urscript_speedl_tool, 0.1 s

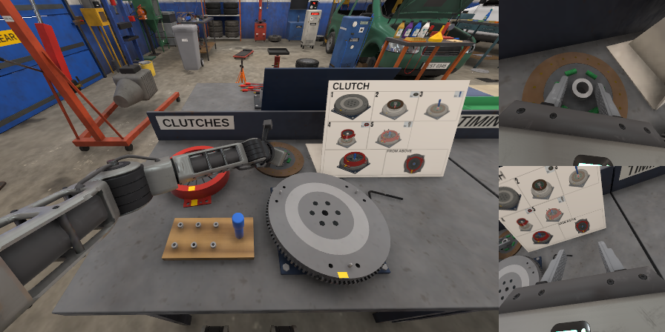R 530 206 221, 7 64 76, 100 0 -9, 60. L 105 411 492, 46 58 67, 82 -1 -57, 52. Base. Head 0 44. Camera 437, 0 70 72, 100 0 0

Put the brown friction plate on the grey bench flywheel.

speedl(in_tool([0.000, 0.000, 0.000, 0.00, 0.00, 0.00]), a=5) # right
rq_move(116) # right
speedl(in_tool([0.000, 0.000, 0.000, 0.00, 0.00, 0.00]), a=5) # left
rq_move(228) # left
set_base([0.000, 0.000, 0.00])
set_head([0.00, 0.00])
